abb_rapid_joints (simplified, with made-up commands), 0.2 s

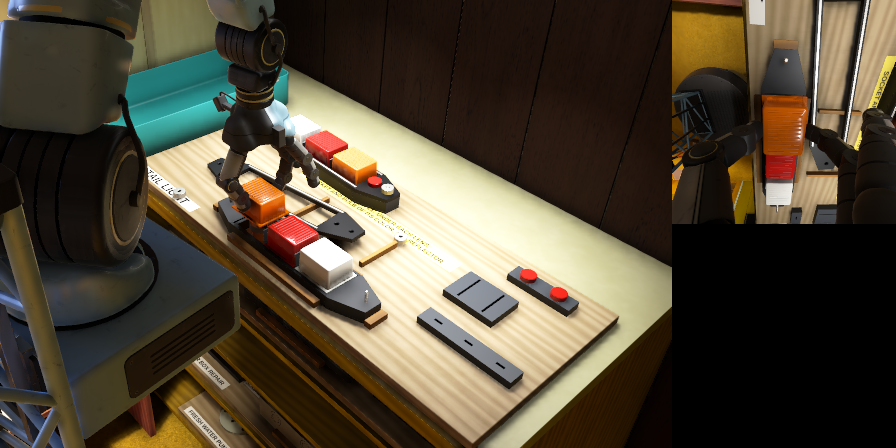R joints -34 34 -11 130 20 16 12, 514 194 114, 4 0 -100, 99 -12 4, 50, tips 0 -38 176, 30 108 170, 0 35 178, -30 95 176. Torso joints 637. Base. Camera -221 -559 827, 63 50 -60, 64 -76 4
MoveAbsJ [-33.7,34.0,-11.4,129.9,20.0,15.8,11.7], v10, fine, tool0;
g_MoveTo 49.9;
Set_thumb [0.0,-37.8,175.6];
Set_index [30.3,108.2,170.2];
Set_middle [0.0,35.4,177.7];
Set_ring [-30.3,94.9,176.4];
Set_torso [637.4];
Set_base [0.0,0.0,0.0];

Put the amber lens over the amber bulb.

MoveAbsJ [-32.6,35.5,-10.2,129.8,20.5,14.1,11.1], v80, fine, tool0;
g_MoveTo 35.3;
Set_thumb [0.0,-24.1,172.6];
Set_index [30.3,108.4,170.4];
Set_middle [0.0,14.5,172.5];
Set_ring [-30.3,95.7,175.9];
